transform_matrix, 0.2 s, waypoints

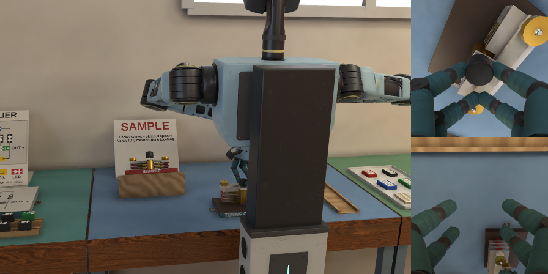R 344 -241 158, 0 9 -100, -100 -1 0, 50, tips 18 -33 131, 19 33 131, -19 33 131, -19 -33 131. L 271 -10 102, 4 -7 -100, 87 50 0, 21, tips 19 18 130, 19 -19 130, -19 -5 126, -19 5 126. Base. Camera -1187 435 666, 95 -19 -26, -19 -98 2
right matrix: 0.006 -1.000 0.003 0.344 -0.996 -0.006 0.088 -0.241 -0.088 -0.004 -0.996 0.158; gripper: 0.050; thumb: 0.018 -0.033 0.131; index: 0.019 0.033 0.131; middle: -0.019 0.033 0.131; ring: -0.019 -0.033 0.131
left matrix: -0.498 0.866 0.043 0.271 0.863 0.500 -0.069 -0.010 -0.081 0.003 -0.997 0.102; gripper: 0.021; thumb: 0.019 0.018 0.130; index: 0.019 -0.019 0.130; middle: -0.019 -0.005 0.126; ring: -0.019 0.005 0.126
base: 0.000 0.000 0.000

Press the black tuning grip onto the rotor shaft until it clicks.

right matrix: 0.006 -1.000 0.003 0.344 -0.996 -0.006 0.088 -0.241 -0.088 -0.003 -0.996 0.158
left matrix: -0.498 0.866 0.044 0.271 0.863 0.500 -0.074 -0.010 -0.086 0.002 -0.996 0.099; gripper: 0.006; thumb: 0.019 0.006 0.126; index: 0.018 0.001 0.121; middle: -0.019 0.005 0.120; ring: -0.019 -0.005 0.120
